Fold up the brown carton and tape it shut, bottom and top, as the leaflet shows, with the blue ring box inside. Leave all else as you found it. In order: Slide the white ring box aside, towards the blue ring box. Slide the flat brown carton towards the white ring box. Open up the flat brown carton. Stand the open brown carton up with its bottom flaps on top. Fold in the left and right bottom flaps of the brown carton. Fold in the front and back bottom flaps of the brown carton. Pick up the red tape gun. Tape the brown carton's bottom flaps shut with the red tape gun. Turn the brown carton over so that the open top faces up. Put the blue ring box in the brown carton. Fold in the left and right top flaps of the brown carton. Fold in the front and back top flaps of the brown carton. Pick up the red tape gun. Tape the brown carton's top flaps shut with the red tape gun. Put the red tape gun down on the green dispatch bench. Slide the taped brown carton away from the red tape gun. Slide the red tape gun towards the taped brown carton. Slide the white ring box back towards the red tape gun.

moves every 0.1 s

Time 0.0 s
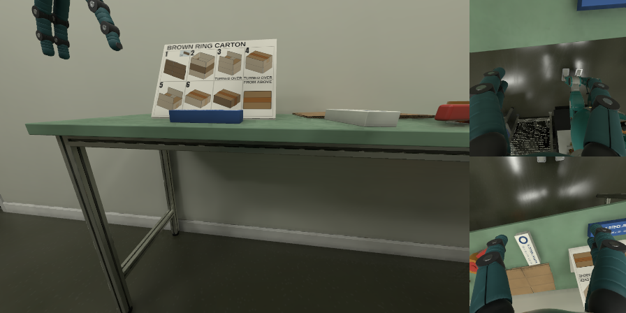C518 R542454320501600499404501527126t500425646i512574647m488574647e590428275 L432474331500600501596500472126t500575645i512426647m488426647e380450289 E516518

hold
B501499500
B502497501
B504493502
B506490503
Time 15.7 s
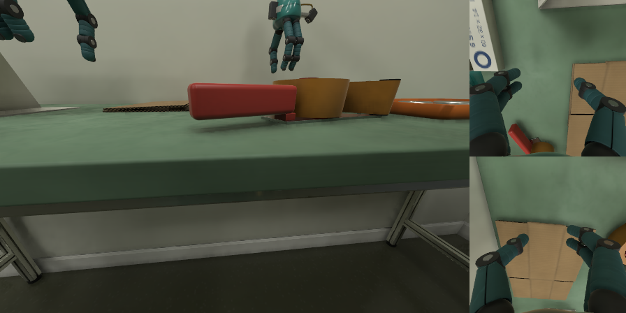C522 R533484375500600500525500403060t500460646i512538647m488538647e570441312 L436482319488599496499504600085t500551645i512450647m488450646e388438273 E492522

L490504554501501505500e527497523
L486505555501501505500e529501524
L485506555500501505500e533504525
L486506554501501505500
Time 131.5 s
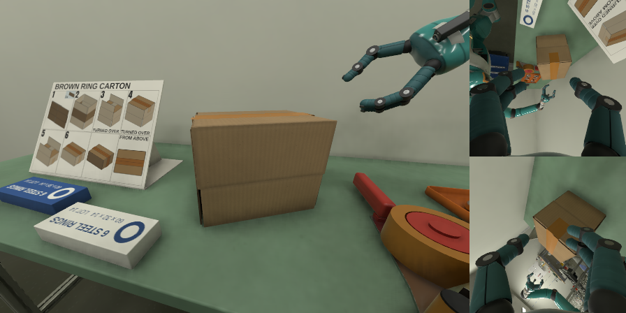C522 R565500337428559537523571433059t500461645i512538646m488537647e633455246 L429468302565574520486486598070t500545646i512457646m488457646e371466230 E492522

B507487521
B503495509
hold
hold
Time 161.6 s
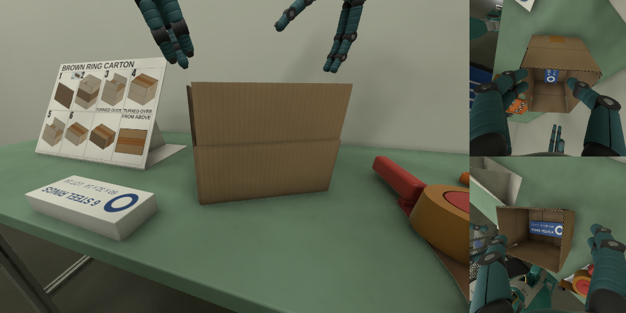C522 R538479342455589511587541528126t500425646i512574647m488574646e609430275 L480486316534594508478499598062t500540645i512461647m488461647e400452272 E492522

R490508500500499500500 L463520487503500479500t500495500i500505500m500505500
R490508500 L472536492505500476500t500495500i500505500m500505500
R491506500 L481541496505500477500t500495500i500505500m500505500
R495503500 L491524498503500487500t500496500i500505500m500505500
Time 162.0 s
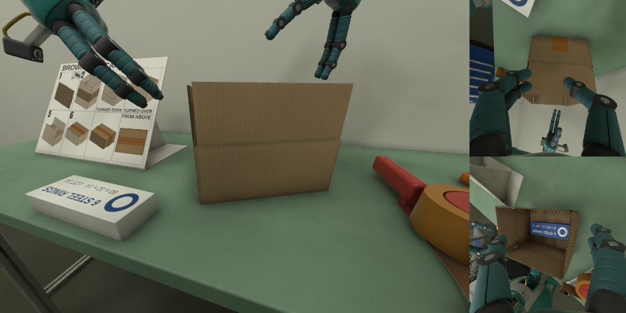C522 R534483342455589510586541529126t500425646i512574647m488574646e607430277 L467500312564575514478500597049t500533645i512467647m488467647e378468253 E492522

L498507500t500496500i500505500m500505500
Lt500496500i500505500m500505500
R501501500 Lt500496500i500505500m500505500
Lt500496500i500505500m500505500
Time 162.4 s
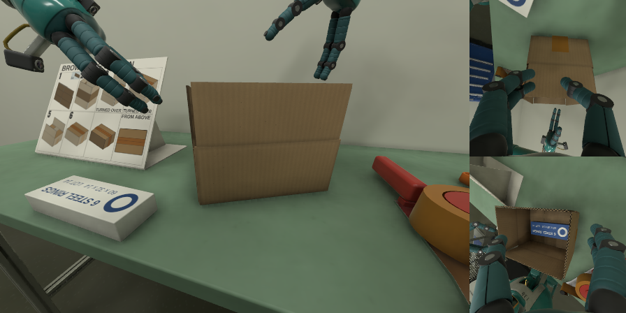C522 R534483342455588510586541529126t500425646i512574647m488574646e607430277 L467501312565575515478500598040t500529645i512472647m488472647e377470251 E492522

L499500500t500496500i500505500m500505500
Lt500496500i500505500m500505500
Lt500496500i500505500m500505500
Lt500496500i500505500m500505500
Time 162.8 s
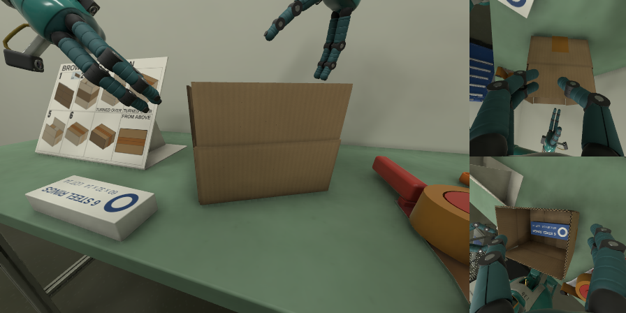C522 R534483342455588510586541529126t500425646i512574647m488574646e607430277 L467501312565575515478500598028t500524645i512479647m488479647e377470251 E492522

Lt500496500i500505500m500505500
Lt500496500i500505500m500505500
Lt500496500i500505500m500505500
Lt500496500i500505500m500505500
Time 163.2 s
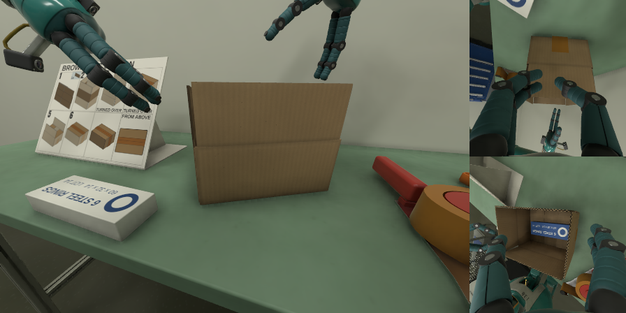C522 R534483342455588510586541529126t500425646i512574647m488574646e607430277 L467501312565575515478500598018t500519645i512484647m488484647e377470251 E492522

Lt500496501i500505500m500505500
Lt500496501i500505500m500505500
Lt500495500i500505500m500505500
Lt500494500i500506500m500505500
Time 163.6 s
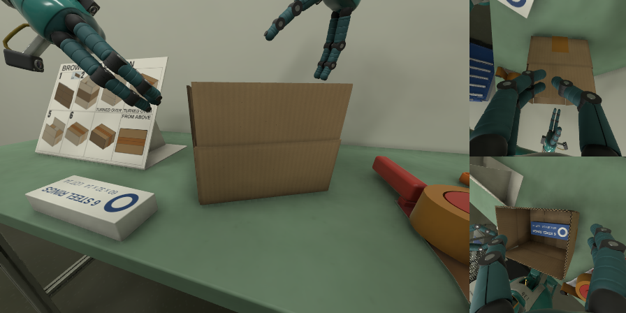C522 R534483342455588510586541529126t500425646i512574647m488574646e607430277 L467501312565575515478500598007t500514646i512490647m488490647e377470251 E492522

Lt500494500i500506500m500506500
Lt500495500i500505500m500505500
Rt500495497i500505498m500506498 Lt500494500
Rt500486491i500515492m500515492 Lt500497499i500503499m500503499
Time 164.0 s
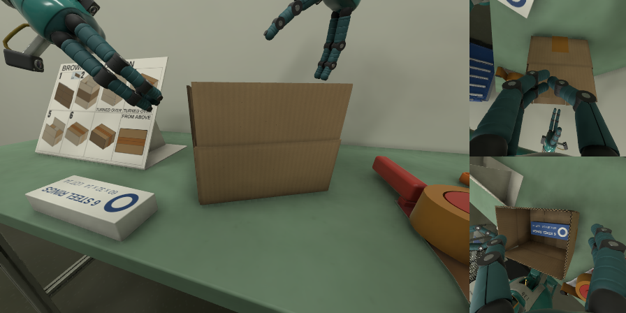C522 R534483342455588510586541529126t500422644i512577646m488577645e607430277 L467501312565575515478500598000t500507646i512495647m488495647e377470251 E492522

Rt500478484i500523486m500523486 Lt500496498i500503498m500503498
Rt500478483i500523484m500523485 Li500503499m500503499
Rm500516488 Lt500497499
Rt500493493
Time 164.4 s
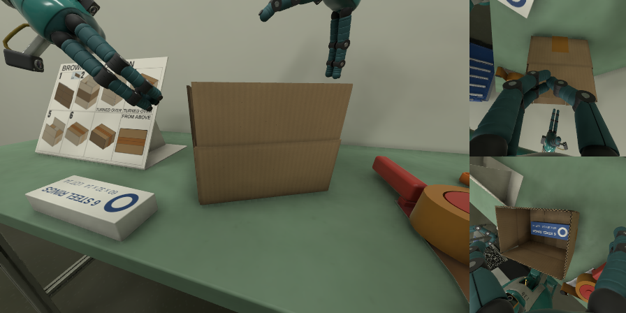C522 R534483342455588510586541529126t500399627i512600630m488601630e607430277 L467501312565575515478500598000t500506645i512496647m488496646e377470251 E492522

Li500502499
Rm500501499
Lm500502499
Lt500490495i500508496m500508496
R500503499t500506505i500493504m500493504 L501500501500501500500t500480489i500516492m500516492
R498513497500501500500t500512510i500487508m500487508 L506500504500502500500t500472481i500522487m500522487
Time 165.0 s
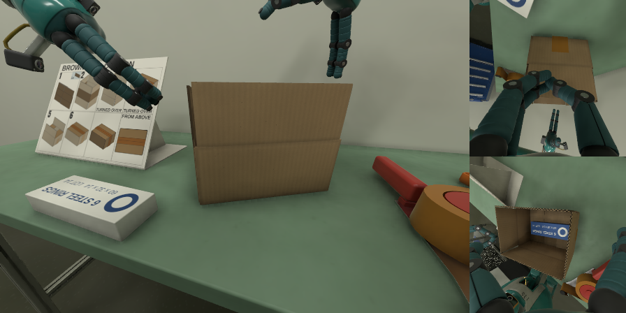C522 R534483342455588510586541529126t500399626i512601630m488601630e607430277 L467501312565575514478500598000t500504644i512498646m488498646e377470252 E492522

R497522495500503500500t500512510i500488507m500487508 L510500506500503500500t500476483i500520488m500520488
R497526494500503500500t500511509i500488508m500488509 L511500507500503500500t500482489i500515492m500515492
R493522494500503500500t500510508i500489508m500489508 L514500507500502500500t500480487i500517490m500517490
R482513494t500511507i500488508m500487508e491496505 L523499507500501500500t500479485i500518489m500518489
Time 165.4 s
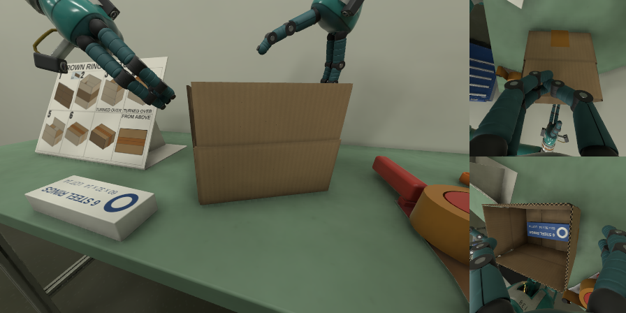C522 R531493340455589512588541525126t500413638i512586640m488586640e608433277 L473501315566575512482500598000t500501643i512500645m488500645e381471257 E492522

R472505494500501499500t500512507i500488507m500492504 L531500507500501501500t500481488i500516491m500516491e519497521
R470504495500501498500t500504503i500493504m500493504 L534504506500500502500t500481487e523496523
R474507496501501496500t500501501i500496502m500495502 L533507506500500503500t500480486i500517490m500517490
R477515497501501494500t500502501i500499500m500501500 L531515504499500503500
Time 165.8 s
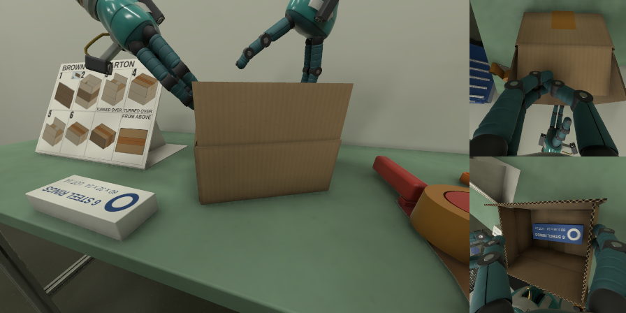C522 R520496338459590514590537524126t500421644i512578645m488580644e600429282 L486502318563577511483500599000t500501642i512500645m488501644e391470267 E492522

R478520497501501492500t500500499i500496501m500497501 L526520504499500503500t500479486i500518490
R480526498502502490500t500504501i500493503m500493503 L518523503499500503500t500478485i500518489m500517490
R483529499502503488500 L511521502500500504500
R487531500502504487500 L506519502500500503500
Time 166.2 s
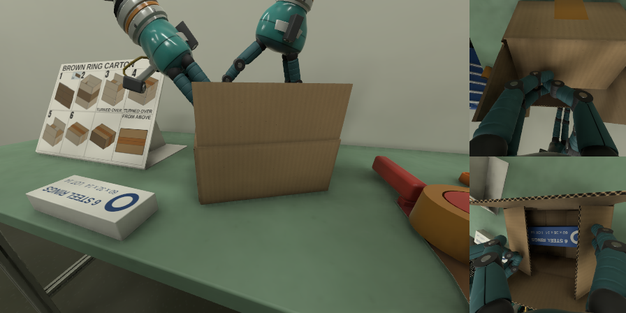C522 R512505337475595517595521522126t500425645i512574646m488578644e586426287 L494510319559580510483500599000t500500642i512501644m488501644e398472272 E492522

R491531502502504487500t500503502i500495502m500493503 L503517502500500502500t500477484i500518490m500519489
R495531502502504487500t500504502i500496502m500494503 L502512501t500478484m500518489
R498528503502503488500t500499500i500503499m500499501 L500500500t500479485i500517490
R500517502m500499501 L494477498501500500500t500480486i500516491m500517490
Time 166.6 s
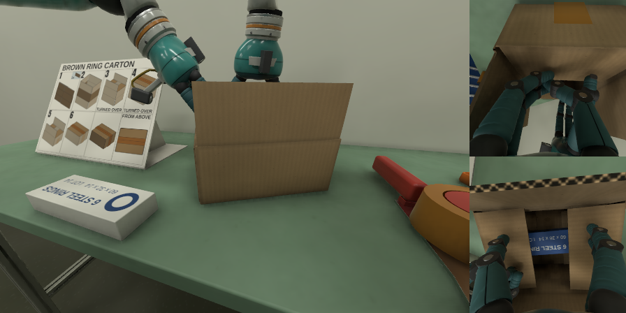C522 R509517337496598522598500517126t500427646i512570648m488575646e570425292 L495513319558581510483500599000t500500642i512502644m488501644e399473273 E492522

R502507501500500499500 L491463496502500501500t500479486
R503504501500500500500t500498499 L494474497
L498493500500500500500t500480487
R501505501t500499500 L500500501t500481487i500515491m500516491
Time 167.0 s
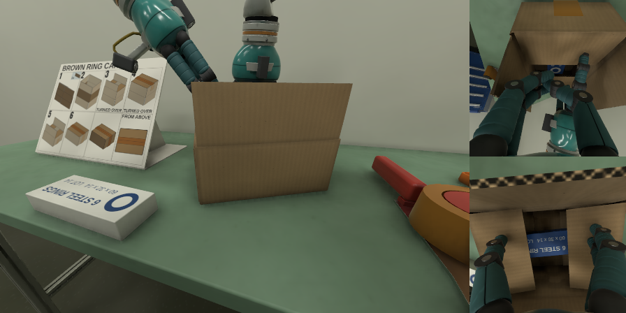C522 R509518337497597522599499517126t500425645i512573647m488574647e569426292 L493503318557581512483498599000t500500642i512502644m488501644e397468272 E492522

Rt500499500
hold
hold
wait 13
R501507501t500497499i500502499m500502500 L495478498501500500500
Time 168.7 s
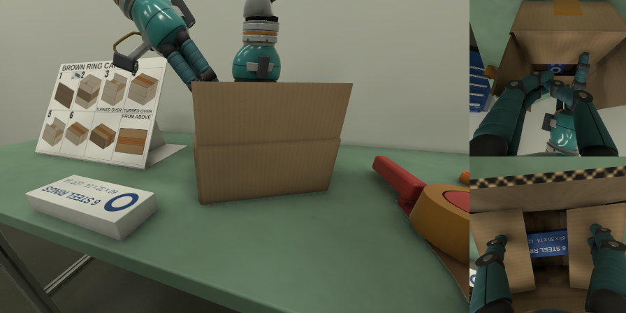C522 R509518337497598522599499517126t500425645i512573647m488574647e569426292 L493503318557581512483498599000t500500642i512502644m488501644e397468272 E492522

R501509502501500500500t500488493i500510494m500511494 L492458493503500500500t500488492i500508495m500509494
R501510502502500500500t500478484i500519488m500522485 L498460484505500501500t500509500i500489501m500490500
R502511502t500476480i500518488m500525481 L508475474506500502500t500524503i500477502m500477502
R503511502501499499500t500481482m500523482 L518487465508500502500t500529504i500472503m500471503
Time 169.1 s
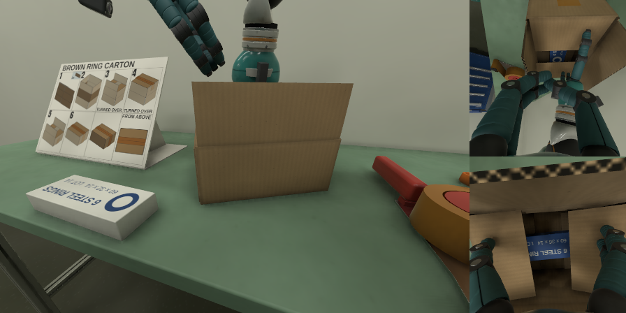C522 R509520338496597524599500517126t500406632i512589638m488590636e569426292 L492488311556581517483491598000t500507642i512494644m488493644e394459269 E492522

R502510502t500489489m500515487 L525497458509500503500t500527503i500473502m500474502
R502509501501500500500t500493493i500501499m500507494 L527507459509500503500
Rt500502502i500496503m500497502e498499500 L528516465507500502500
Rt500509507i500490506m500490506 L527529477504500501500m500497500
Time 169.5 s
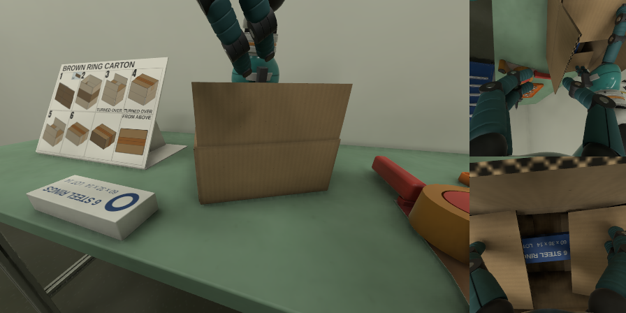C522 R509521338497597526599499517126t500401627i512593635m488594633e567426292 L504490294553580528483477596048t500533645i512468646m488468646e399455272 E492522

Rt500515510i500486507m500485508 L524536489e521515515
Rt500514510i500490505m500486508 L512525506501500500500e511511508
Rt500511508i500497501m500489506 L500508521503500500500
Rt500507505i500504498m500493504 L495503526504500500500
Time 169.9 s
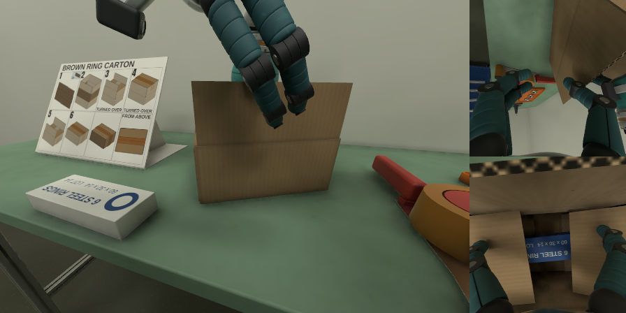C522 R509521338496597526598499517126t500404630i512581641m488592634e567425292 L510500295553579531483473595049t500534645i512467646m488467647e404459276 E492522

Rt500504503i500507497m500495503 L496505526504500501500
Rt500502502i500507496m500497502 L496512525504500501500
Ri500506497m500498502 L496517524504500501500t500504501
Rt500501501i500505497m500499501 L496523521504500501500t500507502
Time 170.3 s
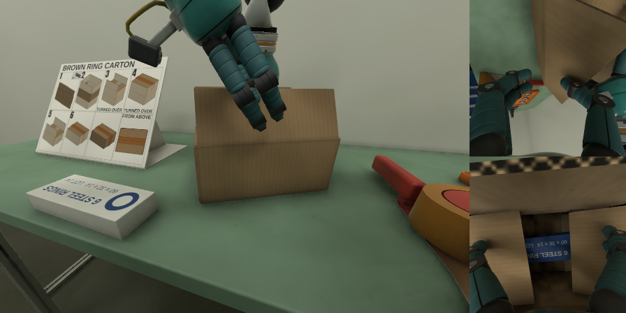C522 R509521338496597526599499517126t500403629i512588637m488592635e567426292 L508504305552577536484467593044t500529644i512467646m488467647e403463276 E492522

L496527517504499501500t500508502
Rt500501500m500501500 L497528512504499501500t500508502e500514500
Rt500500501i500502499 L498526509504500501500
Ri500501499 L499523506502500501500t500505501
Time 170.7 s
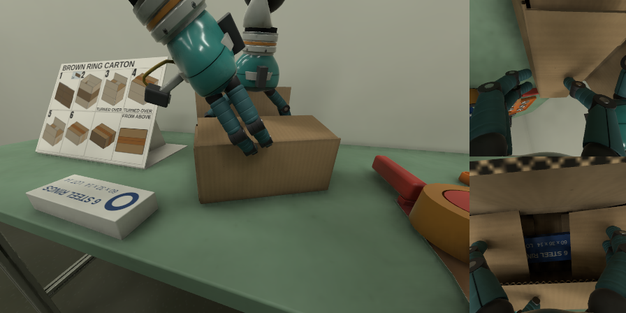C522 R509521338496597526599499517126t500402629i512591635m488592635e567426292 L507513310551575542485460590050t500534646i512467646m488467647e403469276 E492522

Rt500503503i500499501m500498501 L499519505
Rt500506504i500496502m500496502 L499512504
Rt500507504 Lt500501500m500501500
Rt500505503i500499500m500498501 L499504502t500493499i500504500m500504500
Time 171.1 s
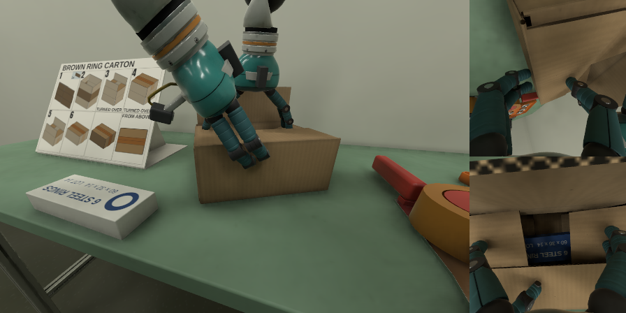C522 R509521338496597526599500517126t500402629i512589637m488592635e567426292 L507517311551574543485459590054t500538646i512466646m488467647e403472276 E492522

Rt500503502i500501499m500498501 Lt500487498i500509499m500508499
R503504501500500499500t500506505i500491505m500492505 Lt500482496i500513498m500512498
R503486500502500500500t500516510i500482509m500483509 Lt500484497i500511498m500508498
R503466499505500501500t500527514i500473511m500474511 Lt500488498i500509499m500505499
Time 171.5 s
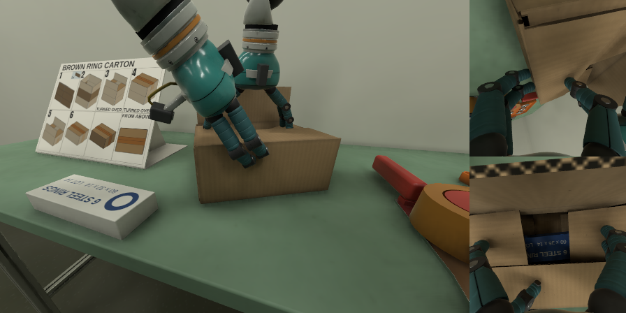C522 R509518338496596527599499517126t500408633i512582640m488588637e568424291 L507517311551574543485458590049t500535645i512467646m488472646e403472276 E492522

R501453499507500502500t500530513i500473509m500472511 Lt500491499i500507499m500502499
R501451499506500501500t500534512i500469509m500469510 Lt500494499i500506499m500501499
R500455502506500501500t500532509i500475506m500472508e509480483 Lt500495500i500505500m500499500
R499461508507500502500t500481495i500517497m500512499e506484486 Lt500496500i500504500
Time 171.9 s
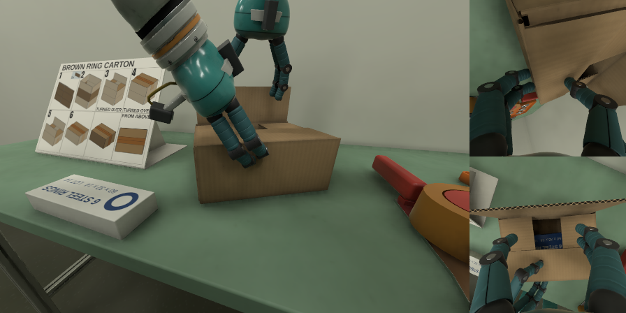C522 R509497338494593537599500517086t500447649i512548652m488552651e574414283 L507517311551574543485458590049t500535645i512466646m488471646e403472276 E492522

R497473520509500502500t500478496e499491493 Lt500497500
R495485532512500502500 Li500503500m500499501
R494498538513500502500 Lt500498500m500499500
R494507538512499502500
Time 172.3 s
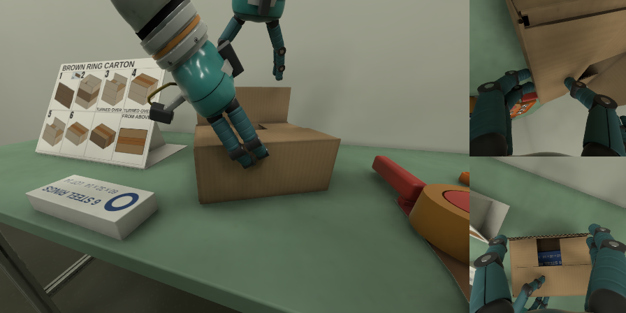C522 R508489348491587549598500517126t500425645i512572647m488572648e572413283 L507517311551574543485458590050t500535645i512466647m488470647e403472275 E492522

R498522531505497501500 Lm500499500
R501534519498495500500 Lt500499500i500503500
R504524499496496499500
R505508481496498498500
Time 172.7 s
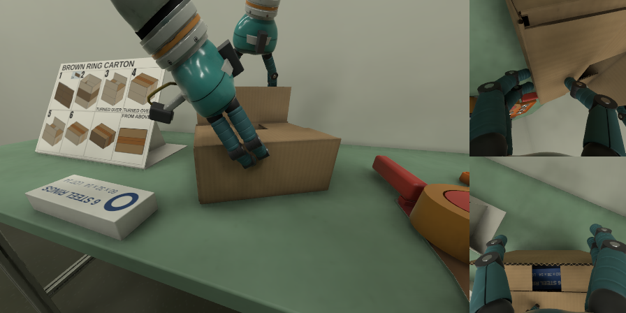C522 R507500358488585552597500523126t500424645i512573647m488573647e571420288 L507517311551574543485458590050t500535645i512466647m488470647e403472275 E492522

R505501473495499497500e505490492 Lt500498500
R504505472492500496500e501492494
R503510474489501495500m500501499
R503514477487502495500
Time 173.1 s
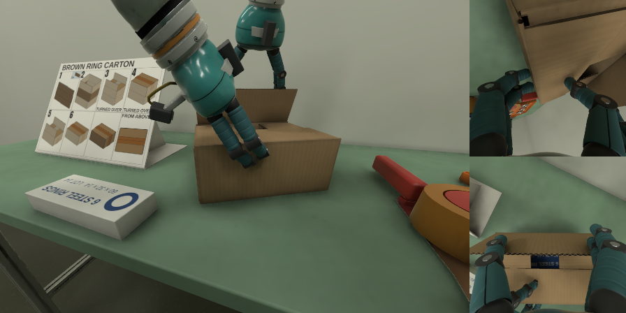C522 R509501346492590542597497524126t500424645i512573647m488573647e572417286 L507517311551574543485458590051t500535645i512466647m488470647e403472275 E492522

R503517481486504496500
R503521484485505496500
R502522489485505498500m500502500
R501523493487505500500m500501500
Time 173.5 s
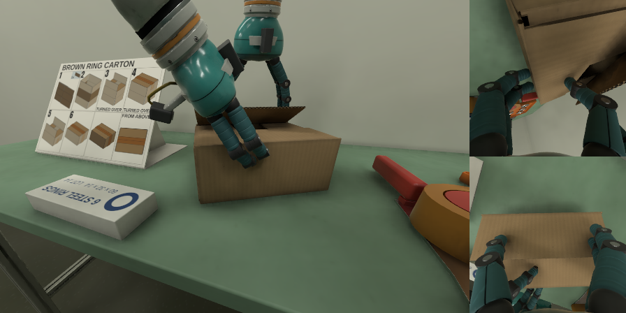C522 R510509340499597524598496521126t500424645i512573647m488575646e570422289 L507517311551574543485458590051t500535645i512466647m488470647e403472276 E492522

R501521497490504501500
R502518499493503502500
R501512500m500498501
Rm500497501
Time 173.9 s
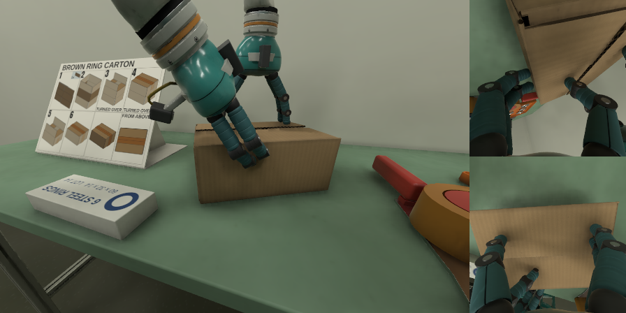C522 R511515338499599514598499518126t500424645i512573647m488576646e569427293 L507517311551574543485458590051t500536645i512466647m488470647e403472276 E492522

R501503500499501501500
Rt500501501
R501499501m500496502 L499503501
R500478503e501490495 L498492501t500501500i500501500m500497500
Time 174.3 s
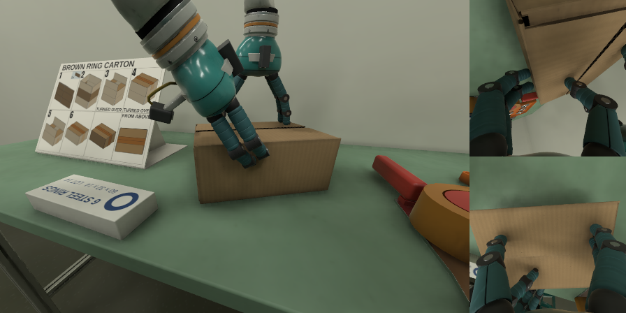C522 R511515338499599513598499518126t500424646i512573647m488576646e569427293 L507517311551574543485459590051t500536645i512466647m488470647e403472276 E492522

R500455505m500496502 L497479501t500505500i500495500m500492500
R503447504500501501500 L496470500t500508500i500492499m500488500
R509456502499504501500t500500499 L494471499t500508500i500493499
R511469501499515501500m500501499 L493471500t500507500
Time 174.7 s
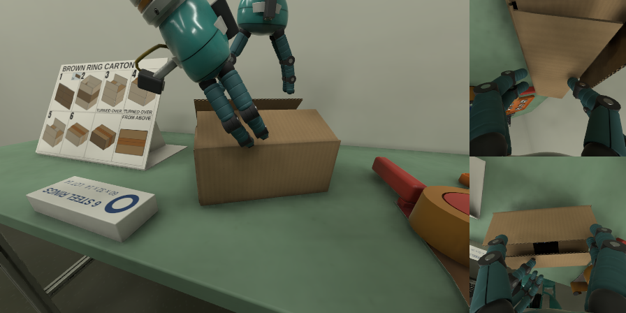C522 R513495340498599513599500515126t500425646i512573647m488572648e572420288 L505507311551575543485459590065t500542645i512459647m488460647e401465274 E492522

R511484500498526502500 L491473499t500504500i500498500
R512492499497531502500m500502499e500491493 L487476498499500499500t500501500e488483492
R515493499497532502500e501491493 L484478498498500499500
R517494498497532502500e505493493 L481480498498500499500t500499500
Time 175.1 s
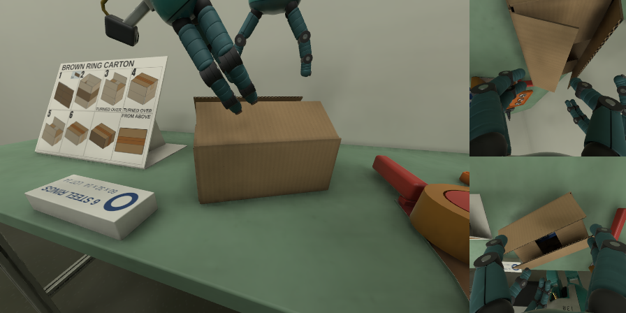C522 R518489339501600510596502472126t500425645i512573647m488574647e573416285 L499496310551575541484461591071t500545645i512457646m488457647e396457271 E492522

R518494498498532502500 L478480498498501498500
R518499497497531502500e510499497 L475486497497501498500
R518496497497531502500e514501497 L474484497497501498500
R519497497497532502500e513501497 L474485497497501499500
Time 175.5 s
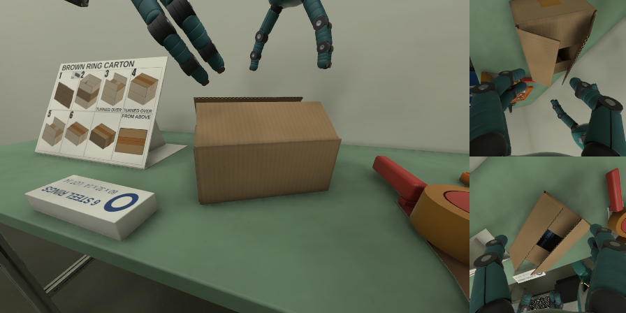C522 R526487338501600506571503430126t500425645i512573647m488574646e578414282 L489487309554575538484464592070t500544645i512457646m488457647e387454262 E492522

R519498497497532502500e515504498 L474486497497500499500
R518495498498532502500e515502496 L473484498497500498500
R519496497497531502500e513500495 L473486497497501498500
R518496497497531502500e515503496 L473486497497501498500
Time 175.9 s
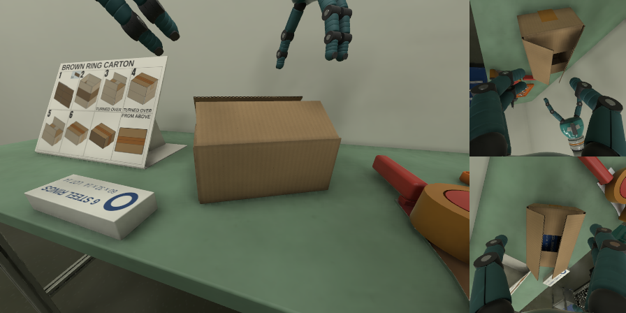C522 R535485337501600502530502405126t500425645i512573647m488574646e584415280 L477481307556575535484469594070t500544645i512457646m488457647e379452253 E492522

R519496497497532502500e515503496 L473485497497501499500
R519497497498532501500e516504495 L473486497497501499500
R518495497500531500500e515502494 L473485497498500498500
R519497497499531500500e515502493 L473486497497500498500
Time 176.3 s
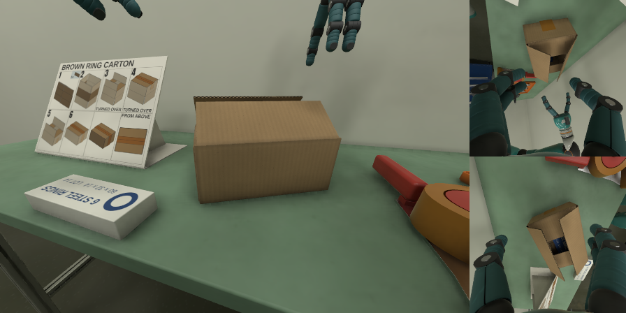C522 R543483335500600500482500402126t500425645i512573647m488574646e591416278 L465474305558575531484473595070t500544645i512457646m488457647e374450243 E492522

R518495497499532500500e514503494 L473484498497501499500
R519497497499532500500e514503494 L473486497497501499500
R519497497500531500500e515504493 L474486497497501498500
R518495497500532500500e515504493 L473484497498501498500
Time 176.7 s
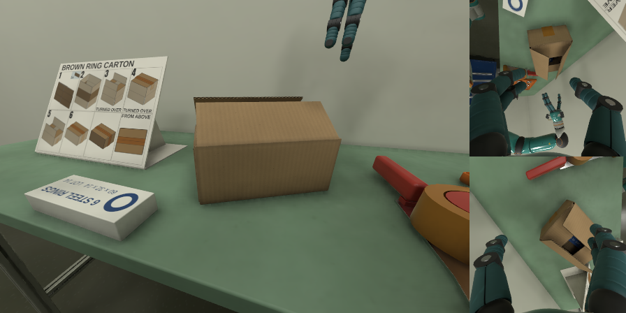C522 R551481334500600501438500421126t500425645i512573647m488574646e598417275 L453467304560575527485477596070t500544645i512457646m488457647e371449236 E492522

R518497497499532500500e512503493 L473487497497500499500
R518495497500532500500e512502492 L473484497497500499500
R517498497499529500500e513506494 L475488497497501499500
R511497499499518500500 L485491499
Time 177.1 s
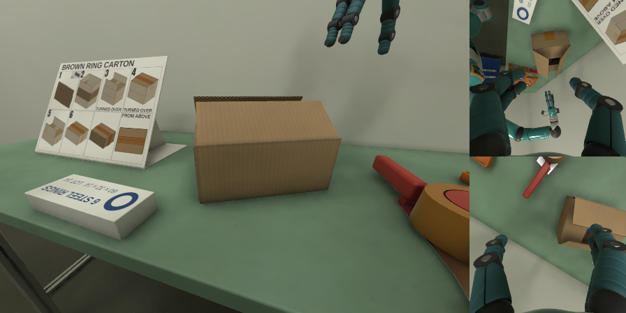C522 R559479333500600501409500458126t500425645i512573647m488574646e604419272 L442461302562575524485481597070t500544645i512457646m488457647e369447230 E492522

R504499500500506500500 L495497500
hold
hold
R508498499500513500500 L489493499499500499500
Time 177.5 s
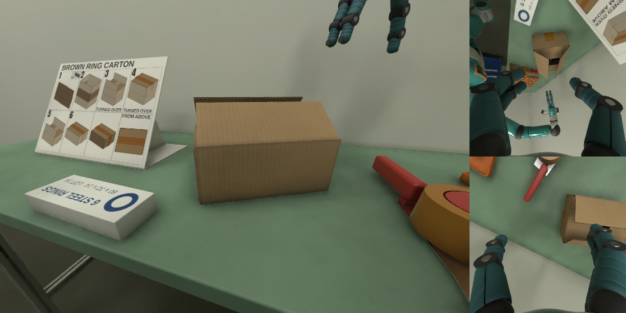C522 R560479333500600501407500463126t500425645i512573647m488574646e604420272 L440460302562575523485482597070t500544645i512457646m488457647e369447230 E492522

R516497497499527500500 L477487497498500498500
R518496496499532501500e512505493 L473485496497501498500
R517496497500530501500e512506494 L475487497497501498500
R511498499500518500500 L485492499
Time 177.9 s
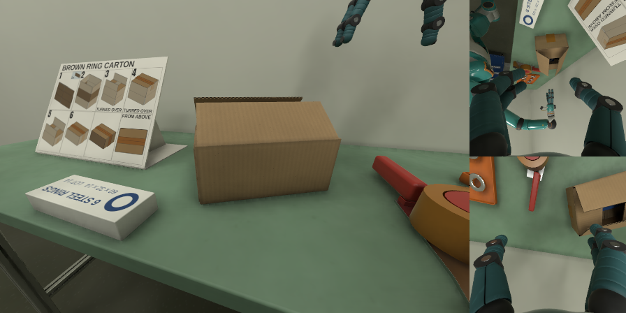C522 R567478332500600501400500506126t500425645i512573647m488574646e609421269 L430454301565574520486486598070t500544645i512457646m488457647e368447227 E492522

hold
hold
hold
hold
hold
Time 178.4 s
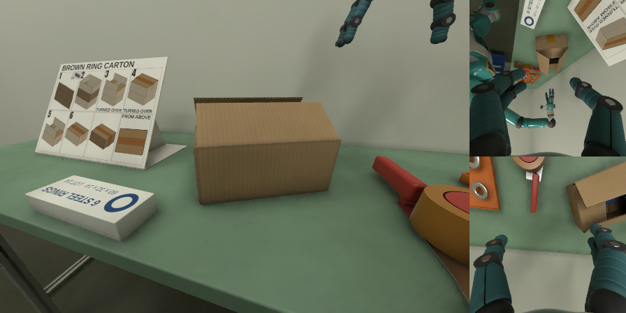C522 R568478331500600500401500511126t500425645i512573647m488574646e609421268 L428454301565574520486486598070t500544645i512457646m488457647e368446227 E492522

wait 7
R500499500 L500499500
R500490498501500500500e505504500 L500490498501500501500e501499502
R500478497502500500500e507503500 L500479496502500501500e502495502
R501473497502500500500e504498499 L501474495e505489502
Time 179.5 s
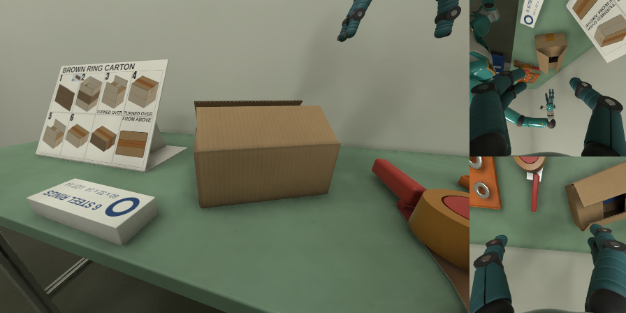C522 R568475330500600502401500511126t500425645i512573647m488574646e611425268 L428452300564574521486484598070t500544645i512457646m488457647e369449227 E492522

R500478499e498495500 L501478498e507488501
R500490502499500500500e495501504 L500489503e508493504
R499504505497500500500e495513509 L499503507497500500500e506503508
R499510504e497515510 L499508507e503507507
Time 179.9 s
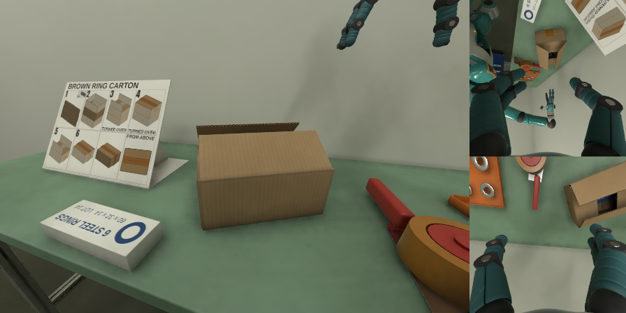C522 R568480330500600502401500511126t500425645i512573647m488574646e610437269 L429457300564574521486485598070t500544645i512457646m488457647e372456229 E492522

hold
L500498499
R501497498500500500500
hold
